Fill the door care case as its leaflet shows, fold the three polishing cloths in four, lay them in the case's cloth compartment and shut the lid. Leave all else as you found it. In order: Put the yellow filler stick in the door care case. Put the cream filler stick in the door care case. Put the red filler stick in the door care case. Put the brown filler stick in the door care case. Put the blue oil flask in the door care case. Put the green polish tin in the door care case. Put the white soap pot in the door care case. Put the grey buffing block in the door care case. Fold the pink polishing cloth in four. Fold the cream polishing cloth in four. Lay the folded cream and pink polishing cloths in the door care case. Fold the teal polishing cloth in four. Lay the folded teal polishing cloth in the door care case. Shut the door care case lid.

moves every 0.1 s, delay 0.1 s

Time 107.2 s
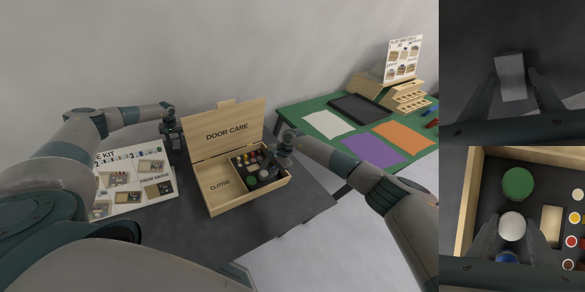C549 R556679355469594486460500592045e614597289 L433683412500600500401500489057e394582344 E522548

hold
R500499499
hold
hold
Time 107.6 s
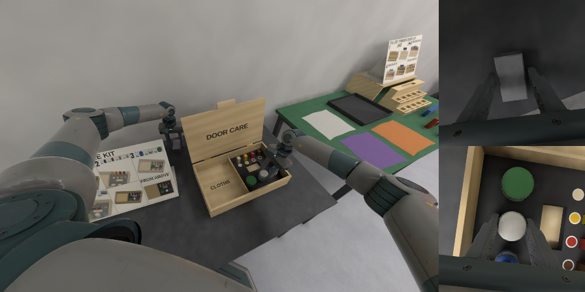C549 R556679355468594487460500592045e614598290 L433683413500600500401500489057e394582344 E522548

hold
hold
hold
R500499498500500500510 L500498499500500500495
hold
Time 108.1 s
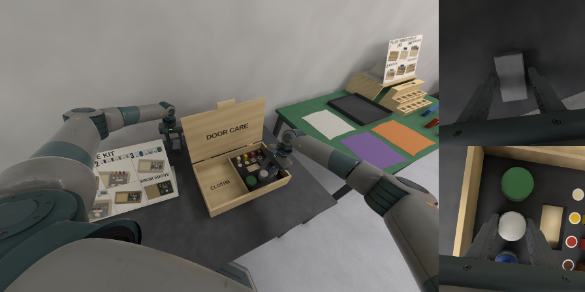C549 R556679355469594486460500592045e614597289 L433683413500600500401500489057e394582344 E522548

L501498499500500500495
L501498498500500500495
R501499499 L501498498500500500495
L500499498500500500495
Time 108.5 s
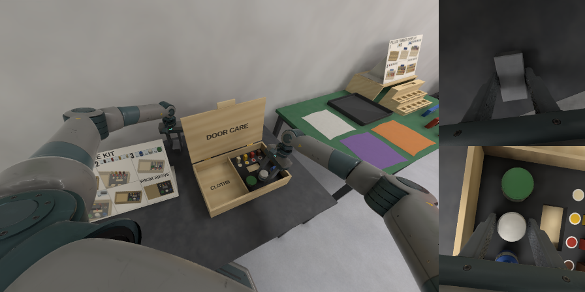C549 R555679355469594486460500592055e614597289 L433683412500600500401500489045e394582344 E522548

L500499499500500500495
hold
hold
L501499499501500500495
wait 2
